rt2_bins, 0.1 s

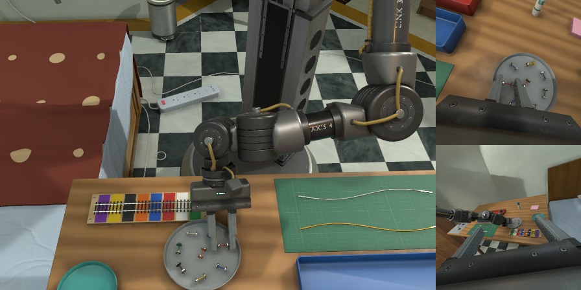R 444 -123 1119, 39 90 -21, 90 -42 -11, 110. L 554 308 786, 45 46 -76, 71 -70 0, 24. Camera 842 534 1514, -49 -41 -76, -64 76 0

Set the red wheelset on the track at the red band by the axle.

0 128 128 128 128 128 128 0 128 124 133 129 127 117 203
